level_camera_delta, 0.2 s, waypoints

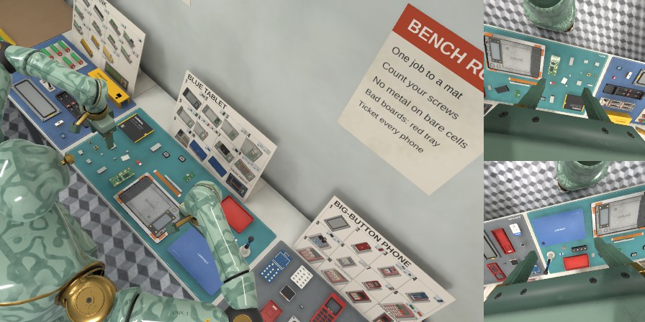R 37 1052 420, 0 100 0, -74 0 68, 110. L -281 1055 719, -1 100 0, -72 -1 70, 70. Base. Camera 1282, 13 84 53, 99 -15 0

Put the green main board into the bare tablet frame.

R539633481499484500500 L523640490500499500478 B500500500
